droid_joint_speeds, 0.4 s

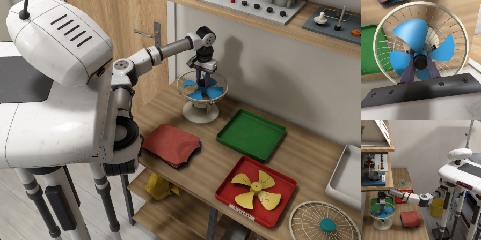R joints -96 97 84 74 85 98 148, 557 521 185, 0 0 -100, -81 59 0, 30. Torso joints 628. Base. Camera 375 -646 1059, 5 73 -69, 100 -7 0

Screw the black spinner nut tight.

[0.00, -0.01, -0.01, -0.01, 0.00, 0.01, 0.29, 0.62, 0.000, 0.000, 0.000, 0.000]
